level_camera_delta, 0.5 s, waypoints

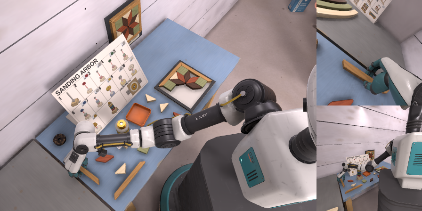R -304 1030 240, 0 100 0, -56 0 -83, 16, tips 15 32 124, 24 63 125, 6 63 125, -10 41 59, -21 40 53. Base. Camera 1051, 2 88 48, 100 -3 0

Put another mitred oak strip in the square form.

R513441499500501500485t500505498i499498499m500498499r499501499l500501499 B500500500
